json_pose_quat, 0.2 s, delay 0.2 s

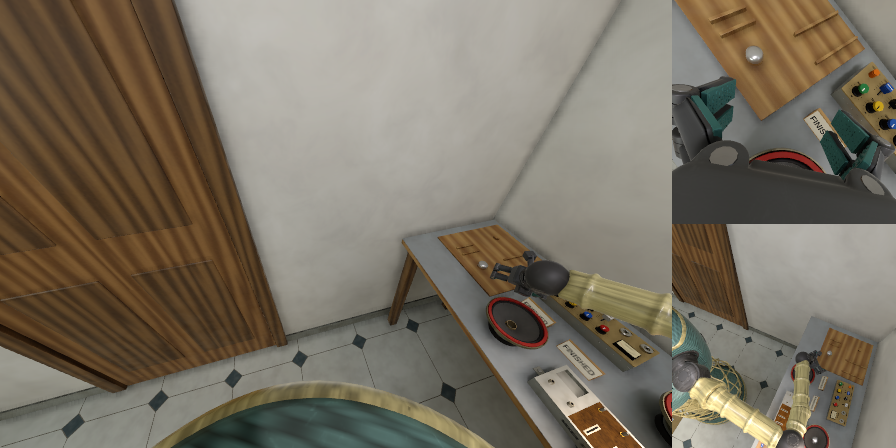R 728 -469 123, 58 -22 -78, -36 -93 0, 112. Base. Camera 131 20 776, 74 18 -65, 24 -97 0
{"arm": {"position": [0.728, -0.469, 0.123], "rotation": [0.061, 0.928, -0.171, 0.324], "gripper": 0.112}, "base": [0.000, 0.000, 0.000]}

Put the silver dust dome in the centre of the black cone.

{"arm": {"position": [0.831, -0.455, 0.107], "rotation": [0.054, 0.930, -0.142, 0.335], "gripper": 0.061}, "base": [0.000, 0.000, -0.001]}
